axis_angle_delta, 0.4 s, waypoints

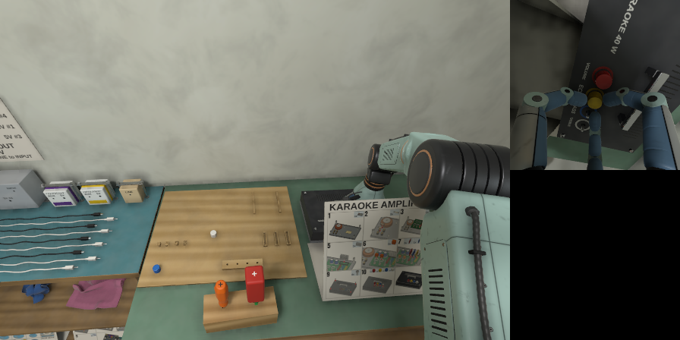R 587 -162 86, -1 0 -100, 99 -15 0, 27, tips 0 -21 132, 18 11 133, -19 11 133. Base. Camera 55 208 762, 75 -1 -66, -2 -100 0

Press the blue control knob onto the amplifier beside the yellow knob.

position: 0.1 0.1 1.0; gripper: 2.9; thumb: 0.0 -0.1 0.0; index: 0.1 0.1 0.0; middle: -0.1 0.0 0.0
base: 0.0 0.0 0.0
